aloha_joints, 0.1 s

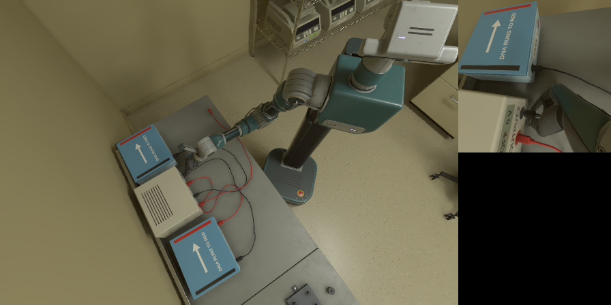R joints -11 18 41 104 8 -78 123, 361 -562 46, 76 -12 -64, -58 -59 -57, 1, tips 15 36 123, 16 59 124, 6 45 63, -10 43 56, -22 42 51. Torso joints 769. Base. Camera 584 -217 1077, -35 -16 -92, -32 95 -5
[-0.189, 0.309, 0.720, 1.815, 0.131, -1.360, 2.146, 0.01, 0.015, 0.036, 0.123, 0.016, 0.059, 0.124, 0.006, 0.045, 0.063, -0.010, 0.043, 0.056, -0.022, 0.042, 0.051, 0.769, 0.000, 0.000, 0.000]

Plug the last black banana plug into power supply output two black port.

[-0.173, 0.319, 0.641, 1.811, -0.025, -1.374, 2.175, 0.00, 0.020, 0.058, 0.114, 0.020, 0.035, 0.114, 0.006, 0.045, 0.063, -0.010, 0.044, 0.055, -0.021, 0.042, 0.051, 0.769, 0.000, 0.000, 0.000]
